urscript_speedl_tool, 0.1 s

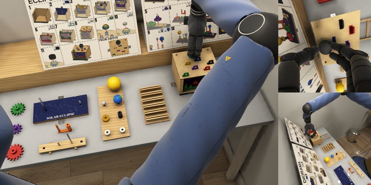R 165 940 902, -1 100 0, -12 0 -99, 29, tips 0 -26 176, 15 25 178, -15 25 178. Base. Camera 1096, -5 81 58, 100 6 0

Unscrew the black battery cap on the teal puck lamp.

speedl(in_tool([0.005, -0.001, -0.002, -0.03, 0.01, 1.90]), a=5)
rq_move(207)
set_thumb([0.000, 0.000, 0.000])
set_index([0.000, 0.000, 0.000])
set_middle([0.000, 0.000, 0.000])
set_base([0.000, 0.000, 0.00])
